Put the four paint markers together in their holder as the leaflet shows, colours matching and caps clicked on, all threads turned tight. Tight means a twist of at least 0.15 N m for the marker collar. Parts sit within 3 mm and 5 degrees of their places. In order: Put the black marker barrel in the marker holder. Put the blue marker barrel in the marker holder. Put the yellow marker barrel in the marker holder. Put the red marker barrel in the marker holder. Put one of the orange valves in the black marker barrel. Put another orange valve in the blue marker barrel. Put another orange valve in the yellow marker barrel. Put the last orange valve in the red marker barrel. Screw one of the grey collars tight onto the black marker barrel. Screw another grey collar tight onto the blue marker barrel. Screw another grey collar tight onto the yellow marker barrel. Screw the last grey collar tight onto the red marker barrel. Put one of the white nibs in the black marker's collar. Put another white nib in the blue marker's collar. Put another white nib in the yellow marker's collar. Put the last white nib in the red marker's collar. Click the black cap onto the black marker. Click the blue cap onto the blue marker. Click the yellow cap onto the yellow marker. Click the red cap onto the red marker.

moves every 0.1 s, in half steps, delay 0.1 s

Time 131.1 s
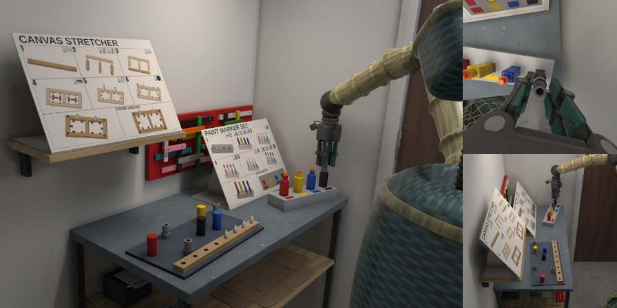C515 R595609645500600500578500563030e640504544

R498498496498396501500
R499500498498404501470
R500500500500440500500e539520512
R497498499500486500500
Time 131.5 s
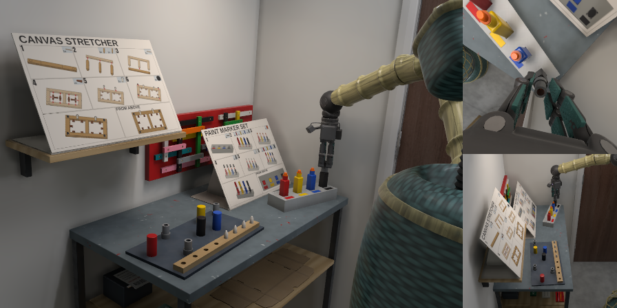C515 R595609645500600500517500598018e651509547

R498498496500540500500
R499498498500582500500
R499498498502600499500
R499498498502602499500
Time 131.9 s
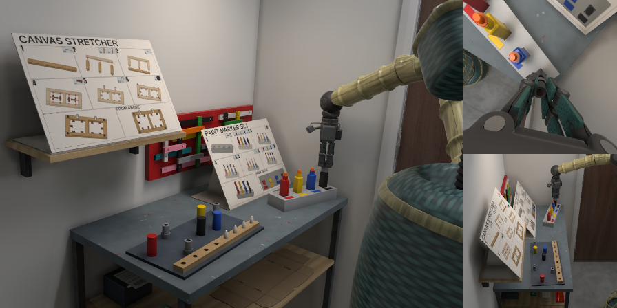C515 R595609645500600500543500590017e647507546

R499496498502602499500
R500496500501604497500
R500496500501604497500e433484484
R502498499501602497500
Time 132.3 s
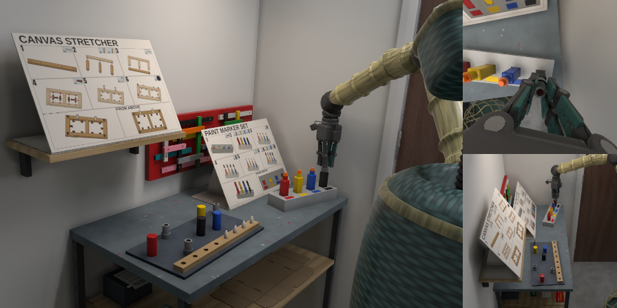C515 R595609645499600500594501534017e633502542

R502498499501602497500
R501498497501602497500
R499498498501602497500
R501498497501602497500
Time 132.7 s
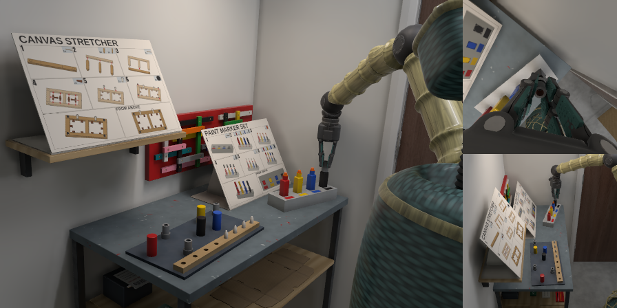C515 R595609645499600500591501459017e619499538

R502498499501602497500
R502496499499602498500
R500496500499602498500
R499496498500604496500
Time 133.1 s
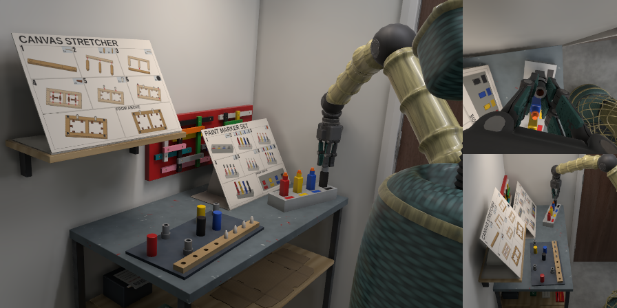C515 R595609645499600500537500407017e603500536

R499498498501604497500
R501498497501604497500
R503498497499604498500
R502498499499602498500
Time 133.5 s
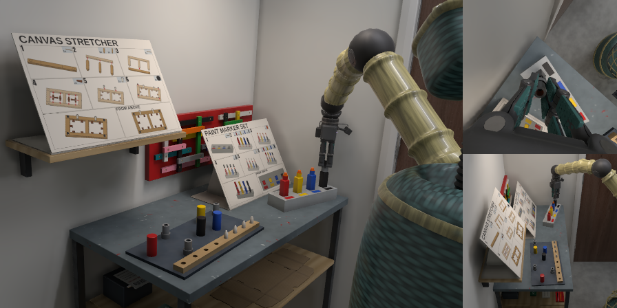C515 R595609645499600500455500411017e585506533

R501496497501580497500
R502496499501554497500
R501498497499534498500
R501498497499520498500
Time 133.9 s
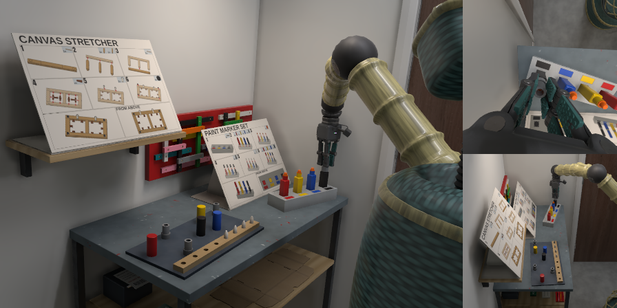C515 R595609645499600500417499445017e578510533

R501498497501510497500
hold
hold
hold
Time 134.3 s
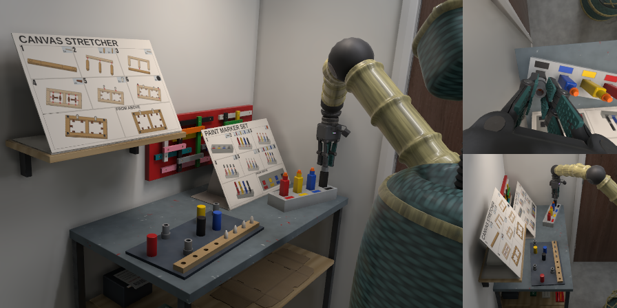C515 R595609645500600500414500450017e576510533

R502498499500502500513
hold
hold
hold
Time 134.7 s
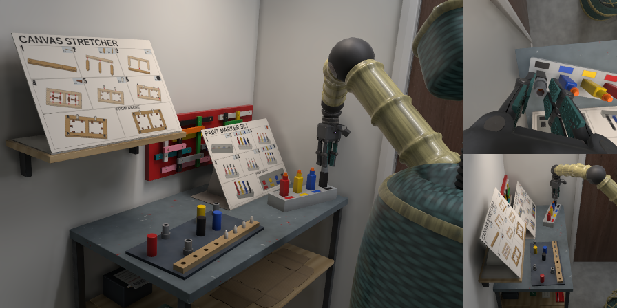C515 R595608645500600500413500450030e577510533

R499492498
R499478498
R494458496500486500500
R483440490500464500500
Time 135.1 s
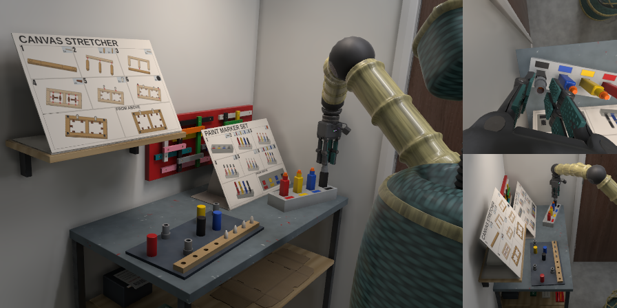C515 R595606644500600500414500449030e577510532

R464444476500444500500
R440466460500432500500
R421492448498426501500
R410508444497422499500
